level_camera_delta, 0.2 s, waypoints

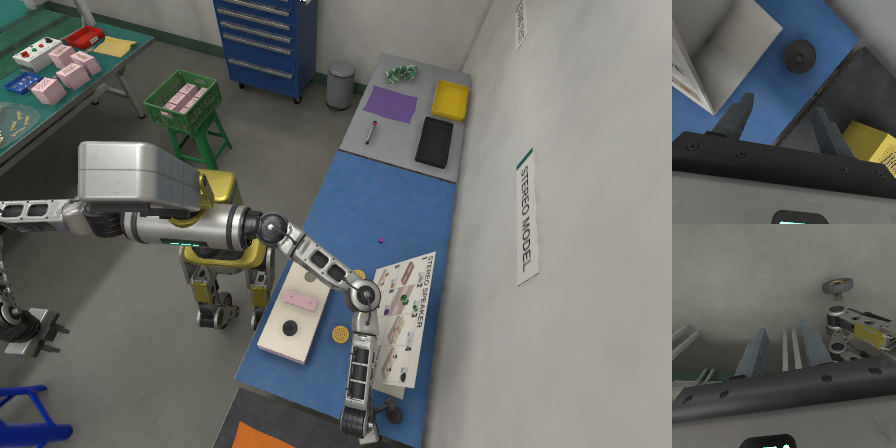R -706 978 191, 0 100 0, 6 0 100, 40. L 193 1056 14, 37 93 7, 18 1 -98, 72. Base. Camera 1932, 7 84 53, 100 -8 0

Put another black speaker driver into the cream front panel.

R500500500 L547511502501496487500 B500500500
